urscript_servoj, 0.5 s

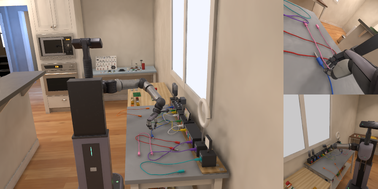R joints 86 59 -69 100 55 -65 105, -142 -468 853, -17 -8 -98, -42 91 0, 10, tips 12 29 103, 19 52 106, 3 52 105, -10 52 102. Torso joints 760. Base. Camera -1661 -332 1582, 96 -4 -29, -5 -100 -4
servoj([1.5091, 1.0295, -1.2023, 1.7387, 0.9517, -1.1359, 1.8243])
rq_move(222)
set_thumb([0.012, 0.029, 0.103])
set_index([0.019, 0.052, 0.106])
set_middle([0.003, 0.052, 0.105])
set_ring([-0.010, 0.052, 0.102])
set_torso([0.760])
set_base([0.000, 0.000, 0.0000])

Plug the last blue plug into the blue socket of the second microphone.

servoj([1.4573, 1.2545, -1.0850, 1.5348, 0.8867, -1.2634, 2.1071])
rq_move(186)
set_thumb([0.012, 0.022, 0.104])
set_index([0.018, 0.057, 0.106])
set_middle([0.003, 0.055, 0.105])
set_ring([-0.010, 0.057, 0.102])
set_base([0.000, 0.000, -0.0001])
